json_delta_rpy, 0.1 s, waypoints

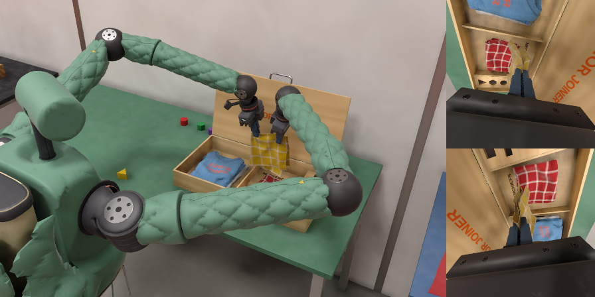R 787 -352 247, 19 18 -96, -98 -3 -20, 3. L 783 -256 247, 20 -16 -97, 98 3 20, 3. Base. Camera -533 -919 1172, 70 43 -56, 52 -85 0

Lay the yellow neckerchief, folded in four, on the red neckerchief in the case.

{"right": {"position": {"x": 4.8, "y": -23.5, "z": -4.2}, "rotation": {"roll": -0.1, "pitch": -2.6, "yaw": 0.0}, "grip": 0.03}, "left": {"position": {"x": 5.2, "y": -22.6, "z": -5.0}, "rotation": {"roll": -0.1, "pitch": -0.8, "yaw": 0.0}, "grip": 0.04}, "base": {"forward": 0.0, "left": -0.7, "turn_left": 0.0}}
